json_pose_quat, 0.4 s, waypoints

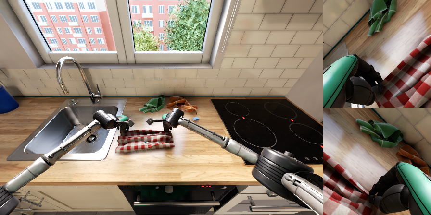R 549 -25 175, 2 0 -100, 99 14 2, 0, tips 14 37 125, 21 48 125, 3 46 125, -12 47 121, -28 49 110. L 536 203 172, 1 1 -100, -99 14 -1, 0, tips 17 -46 122, 21 -57 126, 4 -52 124, -12 -50 122, -27 -52 109. Base. Head 0 39. Camera 91 0 712, 77 0 -64, 0 -100 0
{"right": {"position": [0.549, -0.025, 0.175], "rotation": [0.008, 0.657, 0.754, 0.006], "gripper": 0.000, "thumb": [0.014, 0.037, 0.125], "index": [0.021, 0.048, 0.125], "middle": [0.003, 0.046, 0.125], "ring": [-0.012, 0.047, 0.121], "little": [-0.028, 0.049, 0.110]}, "left": {"position": [0.536, 0.203, 0.172], "rotation": [0.005, -0.657, 0.754, 0.001], "gripper": 0.000, "thumb": [0.017, -0.046, 0.122], "index": [0.021, -0.057, 0.126], "middle": [0.004, -0.052, 0.124], "ring": [-0.012, -0.050, 0.122], "little": [-0.027, -0.052, 0.109]}, "base": [0.000, 0.000, 0.000], "head": [0.001, 0.680]}

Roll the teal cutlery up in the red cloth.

{"right": {"position": [0.544, -0.026, 0.190], "rotation": [0.020, 0.657, 0.753, 0.026], "thumb": [0.017, 0.063, 0.114], "index": [0.019, 0.036, 0.119], "middle": [0.005, 0.041, 0.122], "ring": [-0.012, 0.047, 0.122], "little": [-0.028, 0.050, 0.110]}, "left": {"position": [0.531, 0.204, 0.187], "rotation": [0.017, -0.654, 0.756, -0.016], "thumb": [0.018, -0.059, 0.116], "index": [0.020, -0.043, 0.121], "middle": [0.004, -0.048, 0.122], "ring": [-0.012, -0.049, 0.122], "little": [-0.027, -0.051, 0.109]}, "head": [0.003, 0.681]}
